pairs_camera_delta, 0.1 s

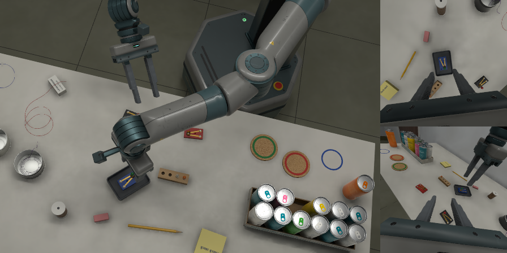R -129 -90 1306, 23 93 29, -86 33 -38, 49. L -161 117 1239, -11 38 92, -56 -79 26, 60. Camera 1305, 10 -38 -92

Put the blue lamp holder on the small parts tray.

R: position x=+0 y=+0 z=+0 | L: position x=+0 y=-1 z=-2 rotation rx=+0.0 ry=+0.1 rz=+0.0
